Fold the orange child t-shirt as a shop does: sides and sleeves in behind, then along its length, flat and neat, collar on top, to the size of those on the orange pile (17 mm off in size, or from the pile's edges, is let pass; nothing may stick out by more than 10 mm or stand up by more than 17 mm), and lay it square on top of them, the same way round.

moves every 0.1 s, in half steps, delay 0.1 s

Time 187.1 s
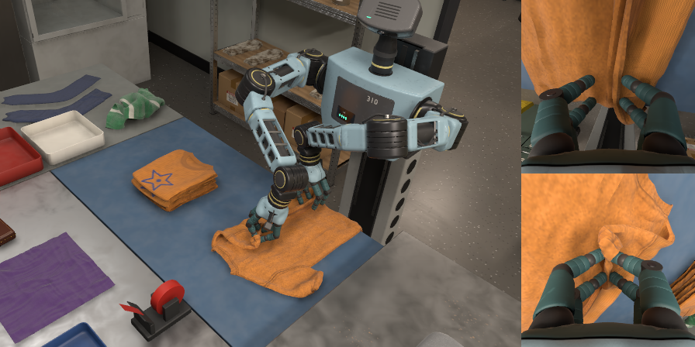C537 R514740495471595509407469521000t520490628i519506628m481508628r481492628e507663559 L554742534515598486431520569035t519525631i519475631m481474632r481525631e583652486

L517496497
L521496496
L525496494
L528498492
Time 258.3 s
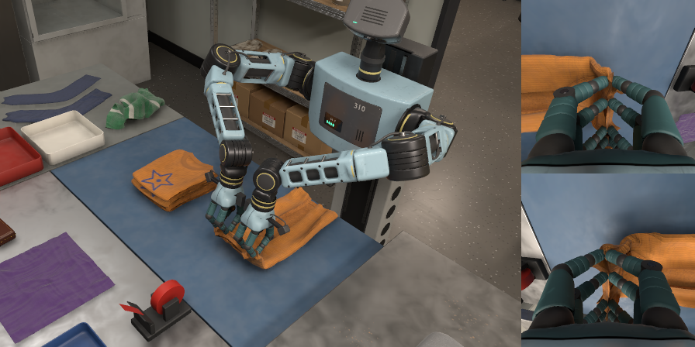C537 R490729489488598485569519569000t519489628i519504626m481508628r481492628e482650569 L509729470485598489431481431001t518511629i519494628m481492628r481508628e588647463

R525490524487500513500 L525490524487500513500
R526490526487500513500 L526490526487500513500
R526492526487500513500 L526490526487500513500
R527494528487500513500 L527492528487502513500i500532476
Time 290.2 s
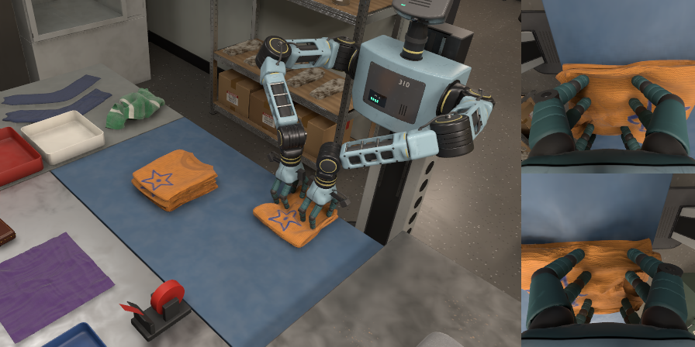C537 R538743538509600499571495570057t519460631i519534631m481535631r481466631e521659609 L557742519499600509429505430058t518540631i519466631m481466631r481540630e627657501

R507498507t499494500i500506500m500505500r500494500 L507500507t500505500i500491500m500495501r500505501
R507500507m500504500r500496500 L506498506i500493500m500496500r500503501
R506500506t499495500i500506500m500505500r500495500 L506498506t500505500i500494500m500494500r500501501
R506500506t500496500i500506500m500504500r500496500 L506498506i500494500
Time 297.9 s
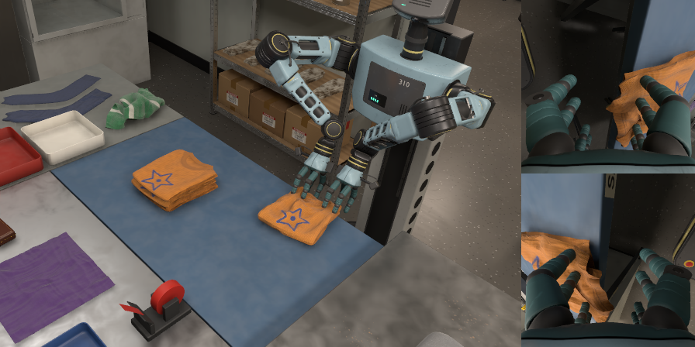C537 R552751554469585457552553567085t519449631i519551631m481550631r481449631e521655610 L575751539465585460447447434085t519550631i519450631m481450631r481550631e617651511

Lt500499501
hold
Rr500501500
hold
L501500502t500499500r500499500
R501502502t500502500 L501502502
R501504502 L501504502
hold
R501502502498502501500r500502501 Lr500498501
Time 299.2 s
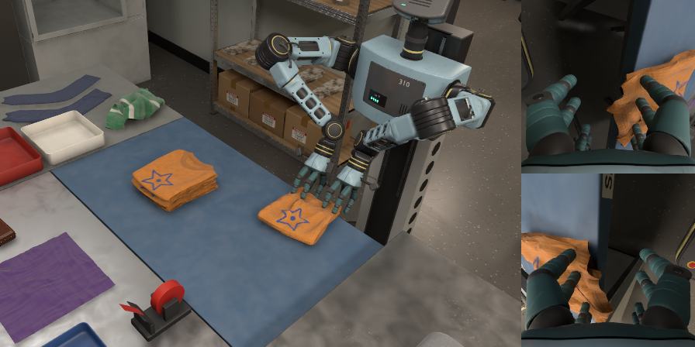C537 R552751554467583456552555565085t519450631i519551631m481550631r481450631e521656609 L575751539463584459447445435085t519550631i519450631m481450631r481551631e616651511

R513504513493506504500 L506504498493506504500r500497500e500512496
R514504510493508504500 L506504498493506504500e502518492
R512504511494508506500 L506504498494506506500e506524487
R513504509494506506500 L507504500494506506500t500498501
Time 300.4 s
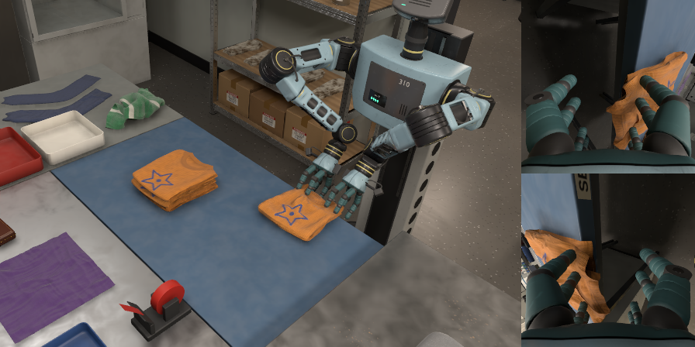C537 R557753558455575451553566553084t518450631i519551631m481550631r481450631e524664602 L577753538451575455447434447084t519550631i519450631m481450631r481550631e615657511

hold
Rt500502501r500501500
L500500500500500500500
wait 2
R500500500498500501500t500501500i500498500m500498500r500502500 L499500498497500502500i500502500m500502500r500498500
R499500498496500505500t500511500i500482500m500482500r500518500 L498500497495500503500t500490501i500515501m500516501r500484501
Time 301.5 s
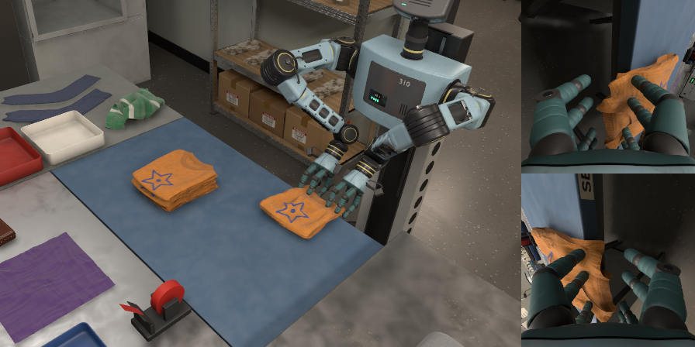C537 R556752558452571448550571550037t519468630i519521629m481521629r481468631e525665600 L576752538448571452450429450041t518534631i519477630m481477630r481531631e614657512

R492502491494500506500t500503499i500499500m500499500r500506497 L492502491494500506500t500495498i500504498m500504498r500493496
R497496495494500506500t500492504i500515508m500510506r500493504 L495496496494500506500t500508504i500484508m500491505r500506503
R499496498493500507500t500476505i500535510m500531508r500473506 L499496498493500507500t500525506i500463511m500471508r500528506
R499496498493500507500t500486505i500523508m500523507r500481506 L499496498493500507500t500514505i500475509m500479507r500519506
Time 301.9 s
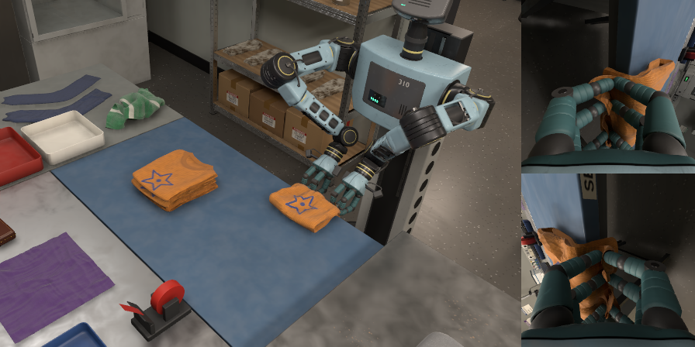C537 R555753557450568446548574548004t519485626i519505623m481507624r481490625e526667599 L575753536446568450452426452001t518514626i519497622m481492624r481510625e613659513

R495496496493500507500t500479503i500522504m500522504r500475504 L495496496493500507500t500521503i500476505m500477504r500524504
R491496489493500507500t500486502i500507501m500506501r500484502 L489498490494500506500t500514502i500493501m500493501r500514502
R488500489494500506500t500485501i500505500m500504500r500482501 L488500489494500506500t500515501i500495500m500495500r500516501
R493500493494500506500t500496500i500500501m500499500r500492500 L493500493494500506500t500504501i500501500m500501500r500507501
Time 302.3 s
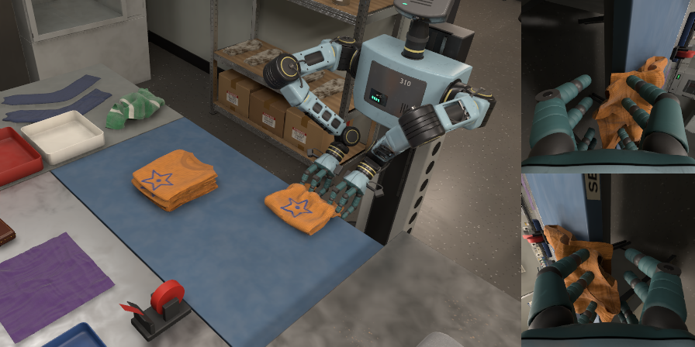C537 R555751557447563444545578545051t519464631i519532631m481533631r481467631e527668598 L575751536443563447455423456051t518535631i519468631m481467631r481532631e612660514

R498496497494500506500t500508499i500486498m500486498r500514499 L499496498493500507500t500492499i500512498m500512498r500488499
R500494500493500507500t500524495i500469490m500469490r500536491 L501496502493500507500t500476495i500529491m500529491r500466491
R499496498493500507500t500534490i500457480m500457480r500550480 L500496500493500507500t500467489i500541481m500542481r500452480
R497498499494500506500t500532488i500461478m500461478r500546477 L498498497494500506500t500468488i500540478m500540478r500454476
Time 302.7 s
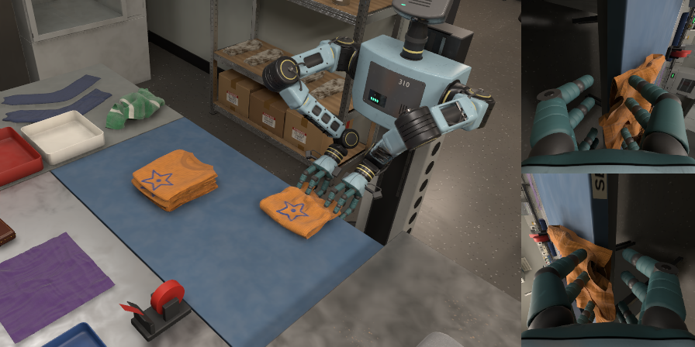C537 R554751555445559441542581542036t519469630i519521629m481522630r481471631e527669597 L574751535441559445458419459037t518531631i519478629m481477630r481529631e611661515

R496502498494500506500t500520493i500480490m500480490r500532485 L497502495494500506500t500480493i500522489m500522489r500469485
R493502493494500506500t500512497i500489497m500488496r500523491e510502489 L493502493494500506500t500489498i500510498m500513496r500479492
R493500493495502508500t500507500i500496501m500495500r500516495e514500484 L493500493494500506500t500494500i500503502m500506500r500486497
R492500491495502508500t500499502i500509505m500507505r500502500e517498482 L492498491494500506500t500502502i500490506m500494504r500500502
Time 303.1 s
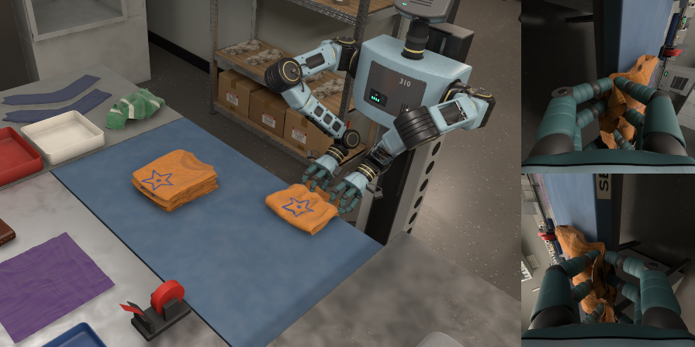C537 R554750556443555439539584538001t519485627i519503623m481504623r481487627e528670596 L574750535438555443461416462000t518514627i519498622m481494624r481511626e610663516

R490500492496502505500t500493503i500518507m500516507r500491503e513496487 L491498489494500506500t500508504i500481508m500485506r500510504
R489498490496500505500t500494503i500517506r500491504e511492488 Lt500508504m500487505
R492498491t500494503i500514504m500512504r500489504e506492494 L492498491497498502500t500507503i500486504m500489504r500512504
R493498493t500498501i500503501m500504501r500493503 Li500498501m500497501r500507503
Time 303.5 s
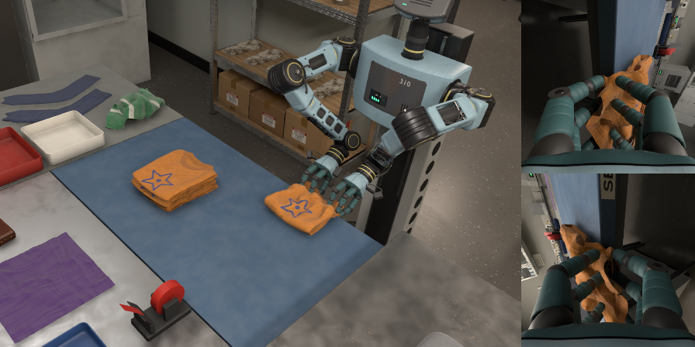C537 R553749555441550437536586536019t519481630i519516630m481517630r481486628e531669594 L573749534436550442464414465019t518519630i519484630m481483630r481514629e609663517

R496494498t500508498i500486496m500487496r500512497 L498494497t500494498i500511497m500510497r500491498
R500492500t500518493i500471488m500471488r500528488 L500494500t500485495i500523491m500522491r500478492
R501494502t500525488i500463478m500462478r500538478 Lt500479491i500531484m500531484r500468484
Rt500518492i500475486m500475486r500529484 Lt500484493i500523488m500523488r500474487
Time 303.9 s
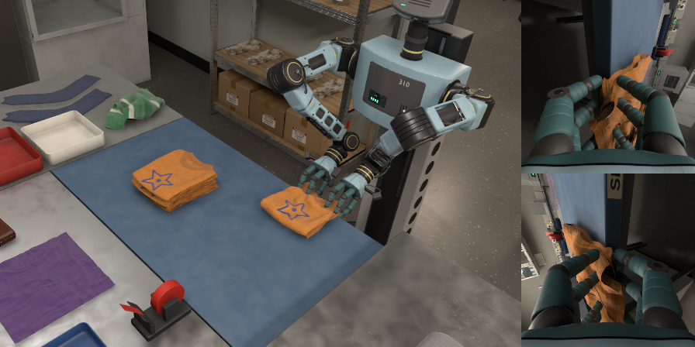C537 R552749554440550437535587535008t519485629i519510628m481511628r481486629e531668594 L572749533437550441465413465011t518516630i519488629m481487629r481516630e609663517

Rt500511496i500486494m500486493r500521491 Lt500491497i500512495m500512496r500482493
Rt500506499i500492498m500492497r500514495 Lt500494499i500506498m500506499r500487496
Rt500503499i500496499m500496499r500510497 Lt500497500i500503500m500502500r500491497
Rt500502500i500499500m500498500r500507498 Lt500498500i500501500m500501500r500493498
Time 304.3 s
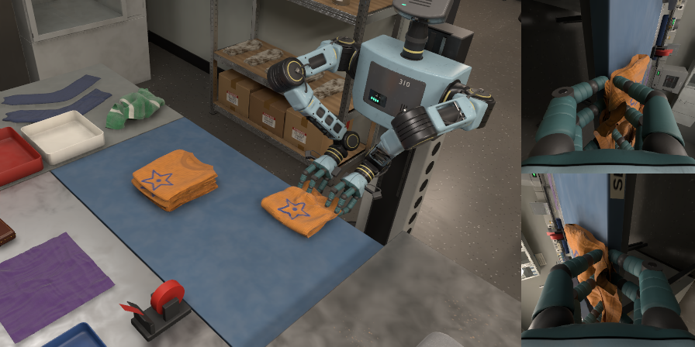C537 R552748554440550437535587535003t519487629i519506628m481508628r481487629e531668594 L572748533437550441465413465005t518514629i519493628m481492628r481514630e609663517

Rt500501500i500500501m500499500r500506499 Lt500499500i500500501m500500501r500495499
R500502500t500500501i500502501m500501501r500504500 L500500500t500499500i500499501m500499501r500496499
Lt500499500r500497499
Rr500503499
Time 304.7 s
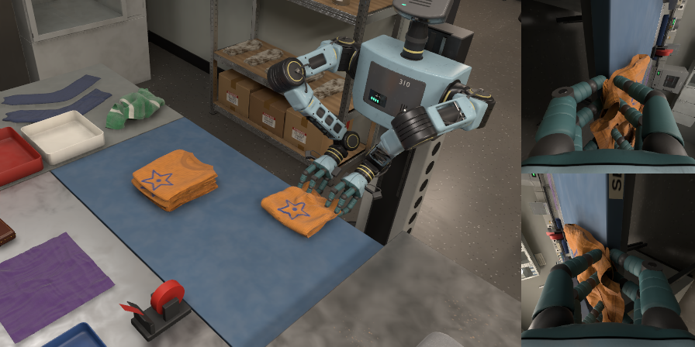C537 R552748554440550437535587535007t519485630i519509629m481510629r481486630e531668594 L572748533437550441465413465008t518514630i519490630m481488630r481515630e609663517

Ri500501500m500500501r500503499 Lt500499500i500499500m500499500
Ri500501501m500501501 Lt500500501r500498500
Rr500502500
Rt500499500i500501501m500501500
hold
Rr500502500 Li500500501
Rt500503500i500496499m500497499r500506499 Lt500497498i500504499m500504499r500494498
Rt500512496i500483492m500483493r500519492 Lt500488495i500517493m500517493r500481492
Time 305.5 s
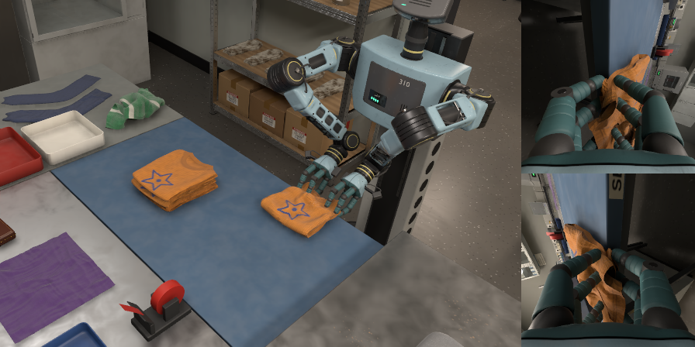C537 R552748554440550437535587535011t519484631i519511631m481512630r481485631e531668594 L572748533437550441465413465011t518515631i519488631m481487630r481515631e609663517

Rt500521490i500470481m500470482r500533481 Lt500479489i500531481m500531482r500467481
Rt500527484i500464472m500463472r500541470 Lt500474484i500537472m500537473r500460471
L503502501t500474484r500460471
R502504503
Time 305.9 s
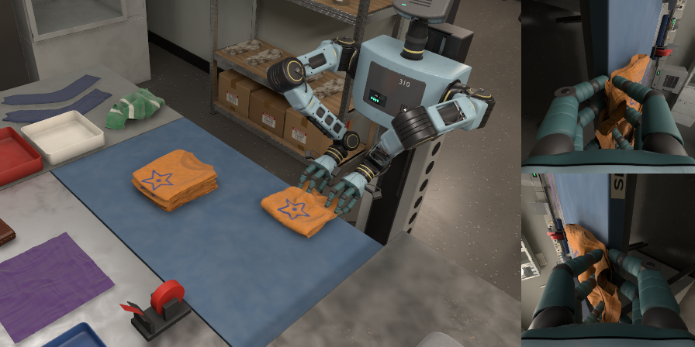C537 R552748554440549437535587535002t519488630i519506629m481506629r481487631e531668594 L572748533437549441465413465002t518512629i519494629m481492629r481513630e609662517

R502504503 L503502501
R502502503 L503500501
R504500502 L504496502
R504496502 L503494501502500499500
R502490503503500498500 L501488502502500496500
R500472500507500493500 L499470498506500494500e516458485
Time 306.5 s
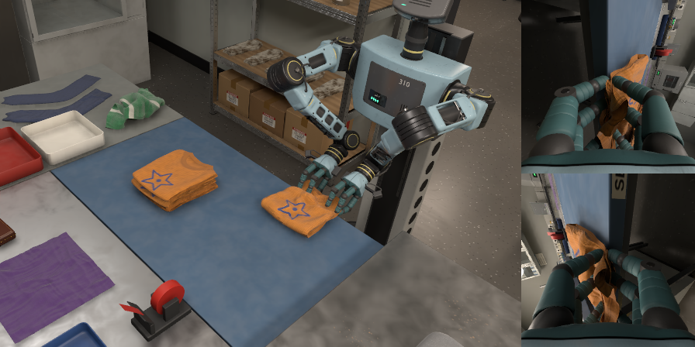C537 R552747554440549437535587535002t519488630i519506629m481506629r481487631e531667594 L573748533437550441465413465002t518512629i519494629m481493628r481513630e609662517

R495452496511500488500 L497450495510500489500e531438478
R493436493513502487500 L493438493513500487500i500533474m500533475e542422473
R492432491513500487500 L492434491513500487500e551420472
R491434489513500487500 L488434489513500487500
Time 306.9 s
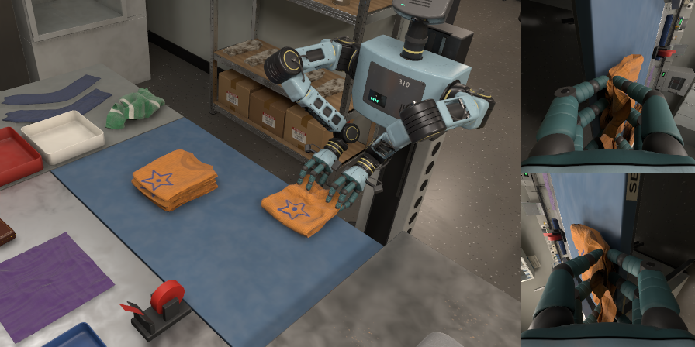C537 R551741553443556440540583539001t519488629i519506628m481506629r481487631e528660598 L572741533439556443460417461002t518512629i519494629m481493628r481513630e613654514

R487436487513500487500 L487434487513500487500
R486436485513500487500 L484434486513500487500
R484436482511500488500e485440559 L483436485511500488500t500475485
R483438480511500488500 L481438481511500488500
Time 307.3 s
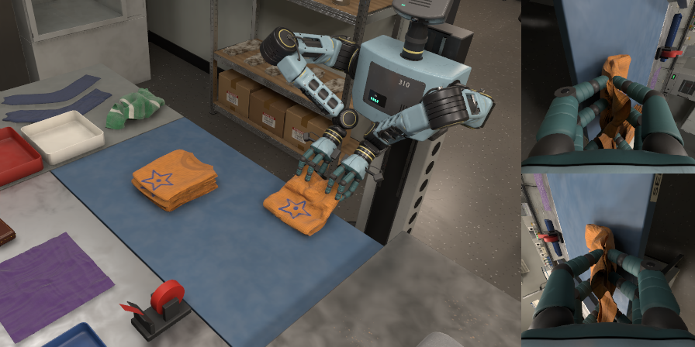C537 R549731551447565445546576546001t519488629i519506629m481506629r481487631e524649607 L570731531444565448454424455002t518512629i519494629m481493628r481513630e623642510

R481438481511500488500 L480440480511500488500e558454487
R480440480513500487500 L480442480513500487500e555460489
R479442478513500487500 L479442478514500489500e551464494
R478446476513500487500 L477444479514500489500
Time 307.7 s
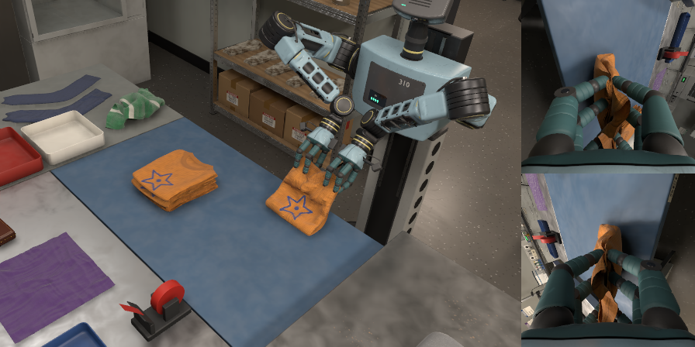C537 R546721548452572450551570551001t519489629i519506629m481506629r481488631e522641617 L566721527449572453449431449002t518511629i519494629m481492629r481512630e633634507

R475446476510500486500 L475444476512500490500m500534474
R474446474510500486500 L474446474511502488500
R471448473511500488500 L471448473513502487500
R469448470513500487500 L470448472513500487500
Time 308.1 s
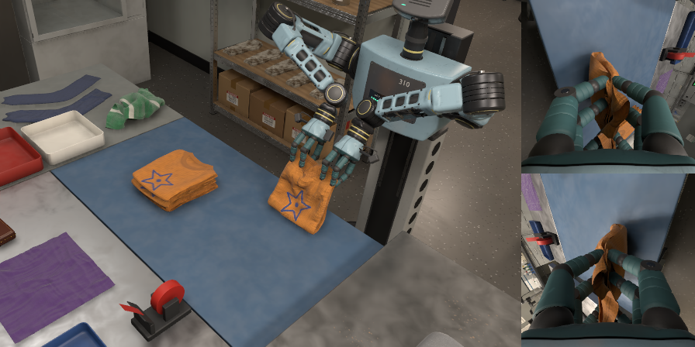C537 R542712544458579455556561556001t519489629i519506629m481506629r481488631e522637623 L562712523454579458444438445002t518511629i519494629m481492629r481512630e640630506

R470450467513500487500 L469450470513500487500
R470450467513500487500 L468450468513500487500i500534473
R468452468511500488500 L468452468513500487500
R468452468511500488500i500465473 L468452468512500490500
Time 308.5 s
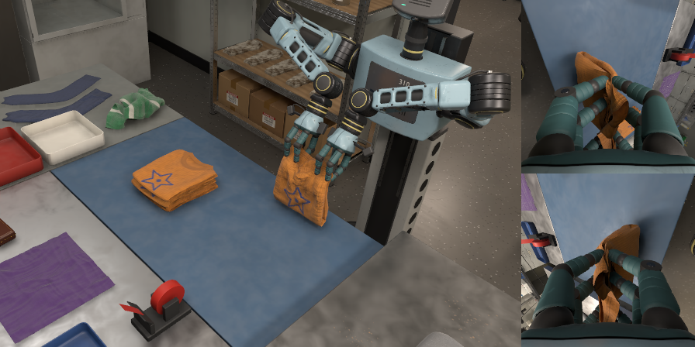C537 R537704539464585461560553560001t519489629i519507629m481507629r481488631e522636625 L557704518461585465439448440001t518511629i519493629m481492629r481512630e643630505

R468454468511500488500e508496483 L468454468511500488500
R468454468513500487500 L467454466511500488500
R467454466513500487500 L467456466513500487500
R465456468513500487500 L467456466513500487500
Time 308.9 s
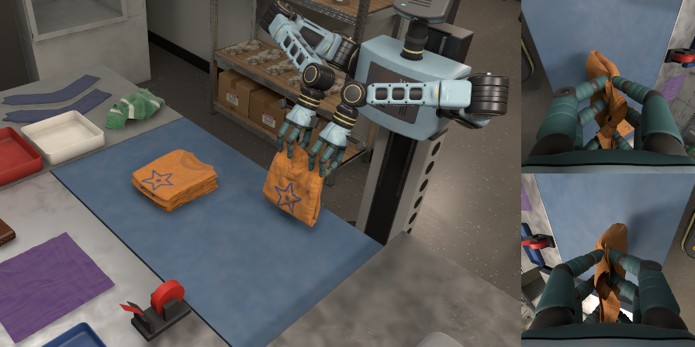C537 R531696533471590468564543564002t519489629i519507629m481507629r481488630e523635623 L552696513468590471436457437001t518511629i519493629m481491629r481511630e641631505

R467456466513500487500i500465472 L467456466513500487500
R467458466513500487500 L467458466513500487500
R467458466512500485500 L467458466513500487500
R468462468510500486500 L468462468511500488500
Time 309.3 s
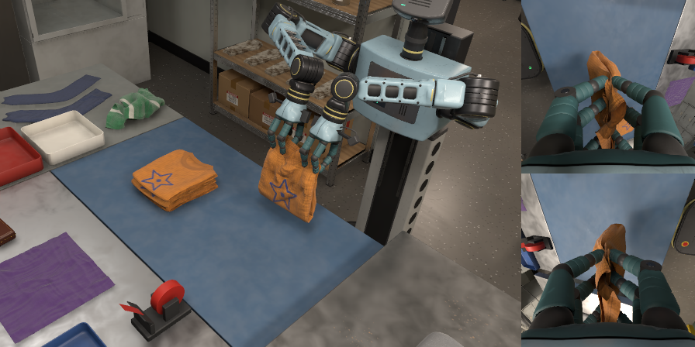C537 R526689528478595476567533567001t519489629i519507629m481507629r481489630e525636617 L546689507475595479433467434001t518511629i519493629m481491630r481511630e635633507

R472466470510500489500 L470466472511500491500t500476486
R478474476509500492500 L477474479509500492500
R485480484 L485480484506500494500m500536472
R492488491503500498500 L493488493
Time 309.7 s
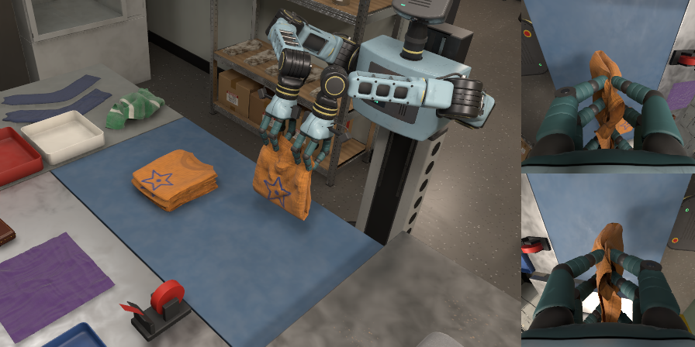C537 R520684522486597482569523569001t519490629i519507629m481507630r481489630e528637609 L541684502482597486431477432001t518511628i519493629m481491630r481511630e628636510

L498492497
L501496502500500500500
hold
hold
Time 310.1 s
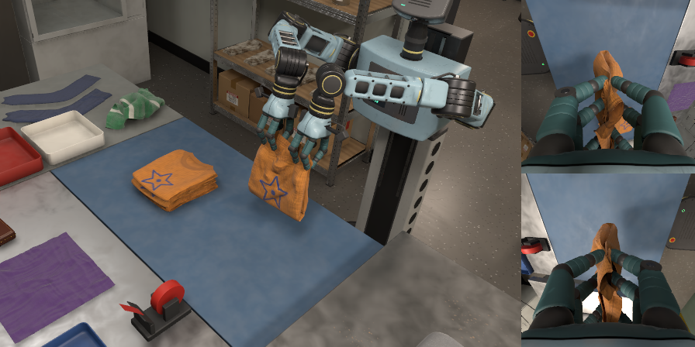C537 R519682521487598484569521569001t519490629i519507629m481507630r481489630e530638606 L539682501483598487430479431001t518510628i519493629m481491630r481511630e625636511

hold
hold
hold
hold
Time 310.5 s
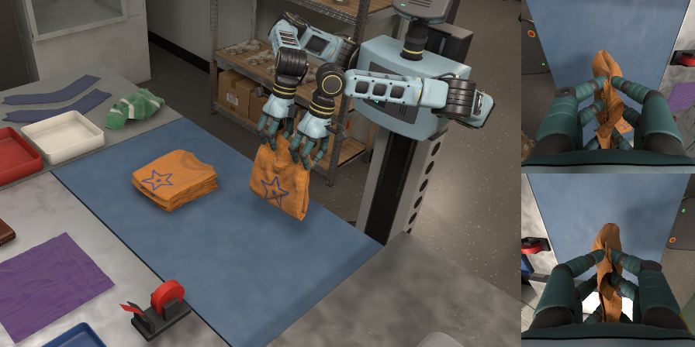C537 R519682521487598483569521569001t519490629i519507629m481507630r481489630e530638606 L539682501483598487430479431001t518510628i519493629m481491630r481511630e625636511

hold
hold
hold
hold
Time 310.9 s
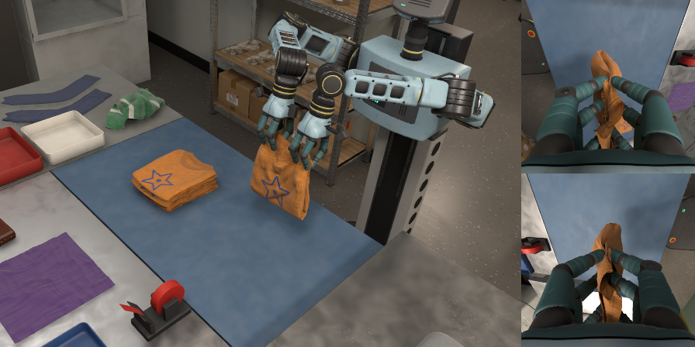C537 R519682521487598483569521569001t519490629i519507629m481507630r481489630e530638606 L539682501483598487430479431001t518510628i519493629m481491630r481511630e625636511

hold
hold
hold
hold
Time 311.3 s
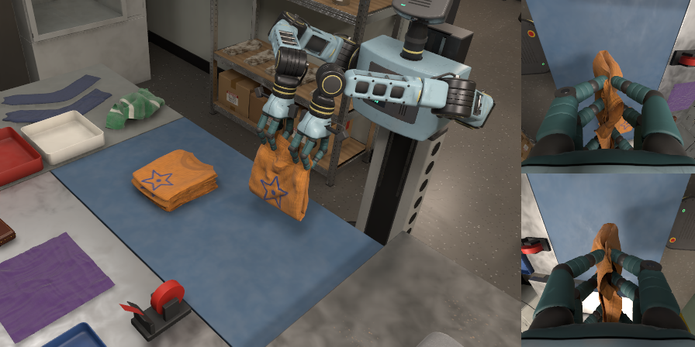C537 R519682521487598483569521569001t519490629i519507629m481507630r481489630e530638606 L539682501483598487430479431001t518510628i519493629m481491630r481511630e625636511

hold
hold
hold
hold
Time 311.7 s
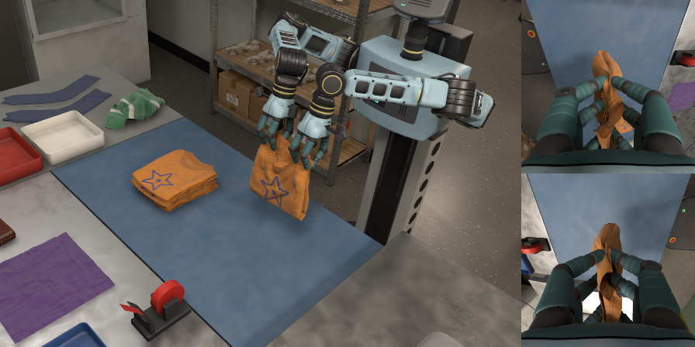C537 R519682521487598483569521569001t519490629i519507629m481507630r481489630e530638606 L539682501483598487430479431001t518510628i519493629m481491630r481511630e625636511

hold
hold
hold
hold
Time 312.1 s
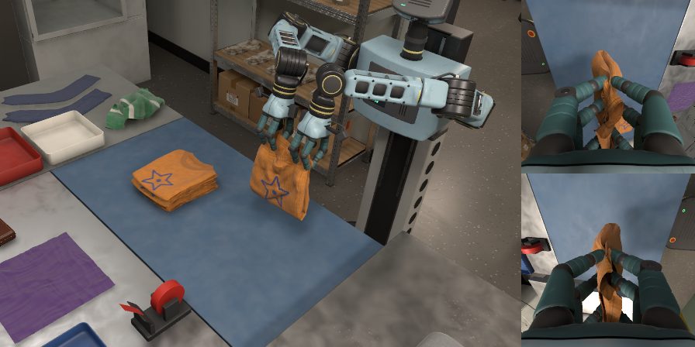C537 R519682521487598483569521569001t519490629i519507629m481507630r481489630e530638606 L539682501483598487430479431001t518510628i519493629m481491630r481511630e625636511

hold
hold
hold
B501498500
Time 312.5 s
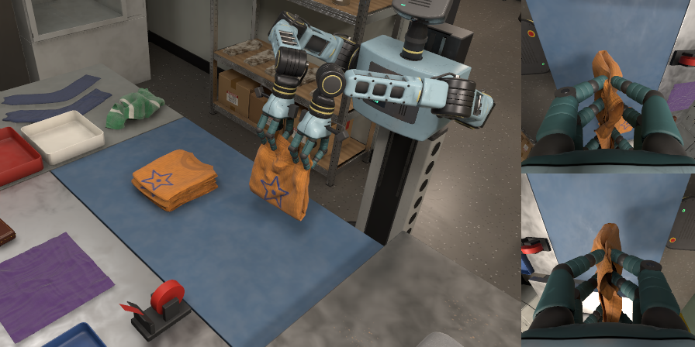C537 R519682521487598483569521569001t519490629i519507629m481507630r481489630e530638606 L539682501483598487430479431001t518510628i519493629m481491630r481511630e625636511

B504492500
B509483500
B514474500
B519466500
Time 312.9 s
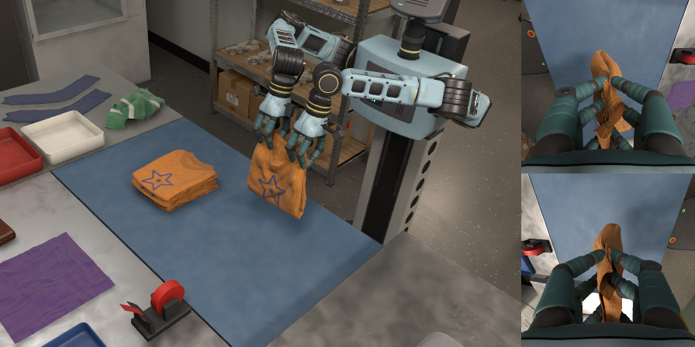C537 R515682522486598484569521569001t519490629i519507629m481507630r481489630e526638607 L536682502483598487431479431001t518510628i519493629m481491630r481511630e622636512

B523458500
B527452500
B529447500
B531443500
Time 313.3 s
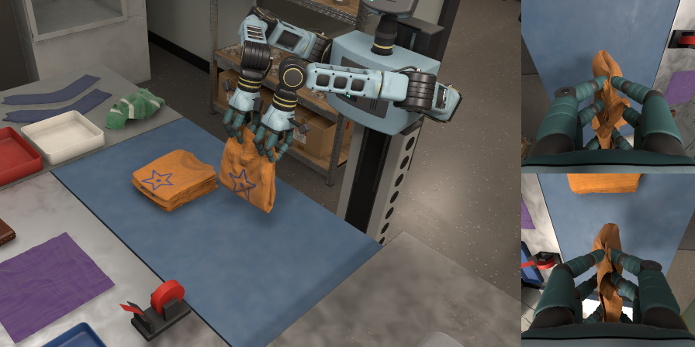C537 R494682528487598483569521569001t519490629i519507629m481507630r481489630e507638613 L514682508483598487430479431001t518510628i519493629m481491630r481511629e603637518

B533440500
B534438500
B534439500
B533440500
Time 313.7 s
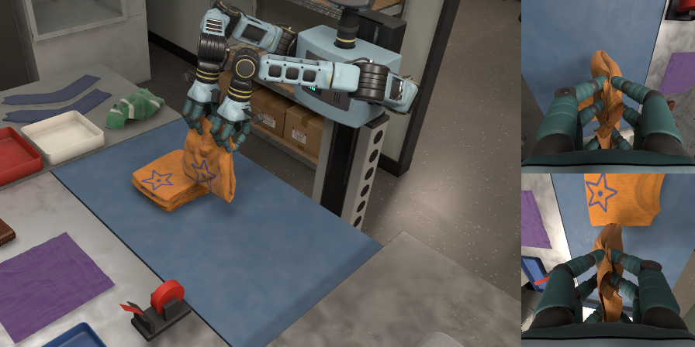C537 R466682536487598483569521569001t519490629i519507629m481507630r481489630e480638621 L486682516483598487430479431001t518510628i519493629m481491630r481511629e576636526

B531443500
B528448500
L506498501 B525454500
B522460500
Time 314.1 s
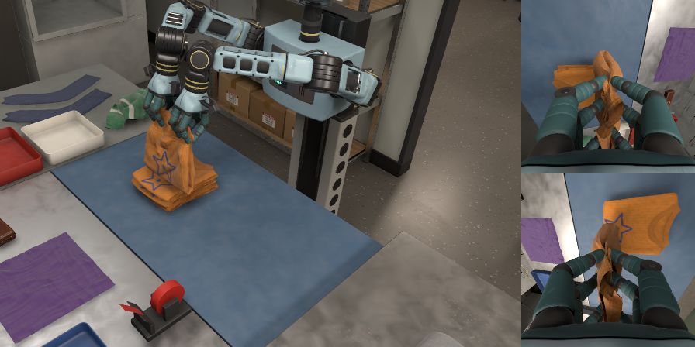C537 R440682544487598483569521569001t519490629i519507629m481507630r481489630e453638629 L460682524484598487430479431001t518510628i519493629m481491630r481511629e549636533

B519467500
B514475500
B509484500
B504493500
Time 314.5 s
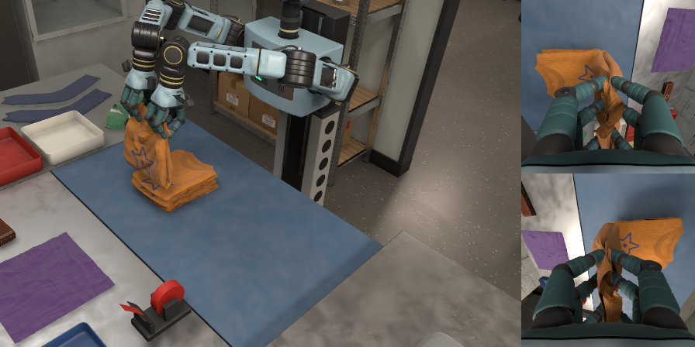C537 R425683548487598483569521569001t519490629i519507629m481507630r481489630e438638633 L446682528484598487430479431001t518510628i519493629m481491630r481511629e533636538

hold
hold
hold
hold
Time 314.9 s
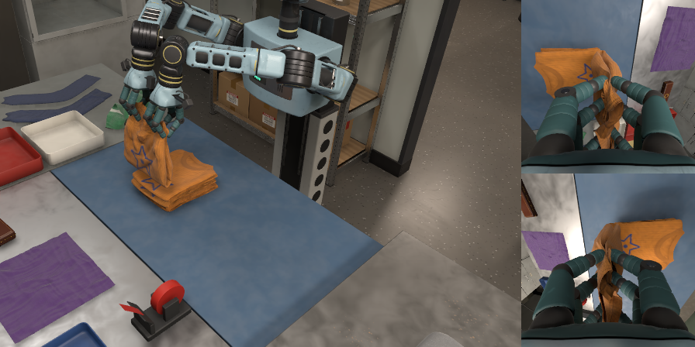C537 R426682548486598483569521569001t519490629i519507629m481507630r481489630e436638633 L446682528483598487431479431001t518510628i519493629m481491630r481511629e531636538

hold
hold
hold
hold
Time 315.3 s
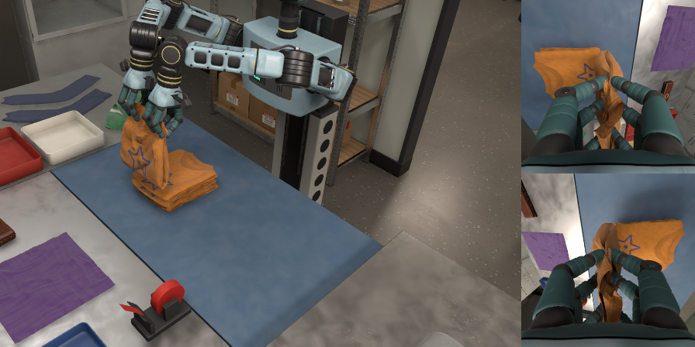C537 R425682548487598483569521569001t519490629i519507629m481507630r481489630e436638633 L445682528483598487430479431001t518510628i519493629m481491630r481511629e531636538

hold
hold
hold
hold
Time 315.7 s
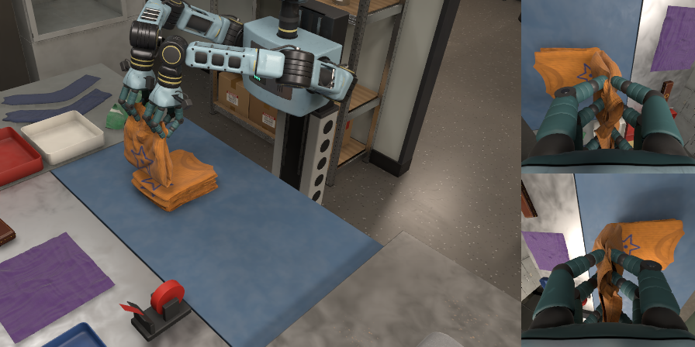C537 R425682548487598483569521569001t519490629i519507629m481507630r481489630e436638633 L445682528483598487430479431001t518510628i519493629m481491630r481511629e531636538

hold
hold
hold
hold
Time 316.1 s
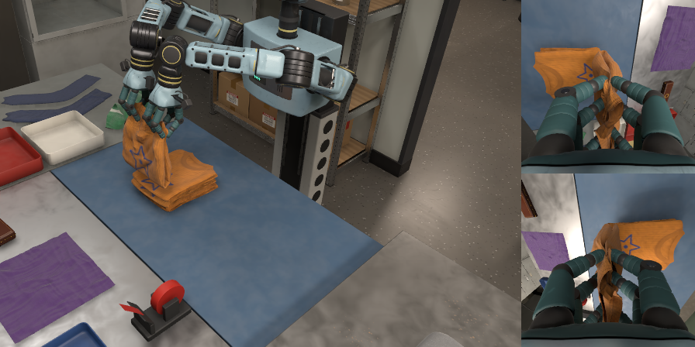C537 R425682548487598483569521569001t519490629i519507629m481507630r481489630e436638633 L445682528483598487430479431001t518510628i519493629m481491630r481511629e531636538

hold
hold
hold
hold
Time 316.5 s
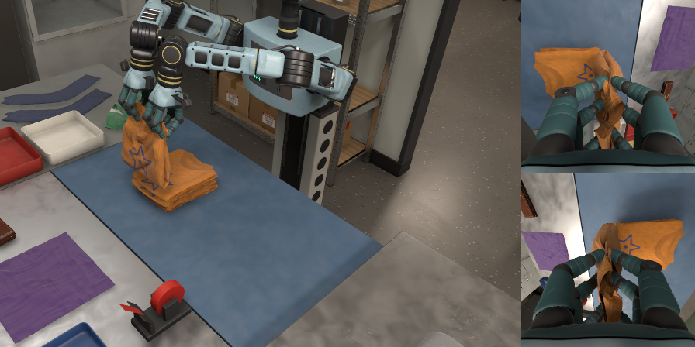C537 R425682548487598483569521569001t519490629i519507629m481507630r481489630e436638633 L445682528483598487430479431001t518510628i519493629m481491630r481511629e531636538

hold
hold
hold
hold
